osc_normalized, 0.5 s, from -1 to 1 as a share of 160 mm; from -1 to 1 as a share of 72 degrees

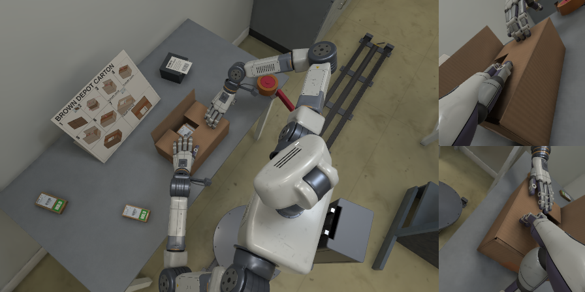R 375 -387 113, 0 -5 -100, 23 97 -4, 96, tips 15 -36 105, 21 130 107, 5 131 107, -12 131 105, -31 124 84. L 435 -137 65, 14 -30 -94, -39 86 -33, 30, tips 56 -104 74, 27 -144 96, 3 -153 103, -17 -145 97, -40 -123 85. Base. Camera 167 217 1227, 14 -37 -92, -91 -40 3

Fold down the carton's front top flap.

[0.000, 0.000, 0.000, 0.000, 0.000, 0.000, -1.00, 0.000, 0.000, 0.000, 0.000, 0.000, 0.000, -0.004, -0.001, 0.007, 0.000, 0.000, 0.000, 0.000, 0.000, 0.000, 0.061, 0.033, 0.538, 0.006, 0.111, 0.003, 0.41, 0.000, 0.000, 0.000, 0.007, -0.016, -0.018, -0.001, 0.000, 0.010, 0.000, 0.000, 0.000, 0.000, 0.000, 0.000, 0.000, 0.000, 0.000]
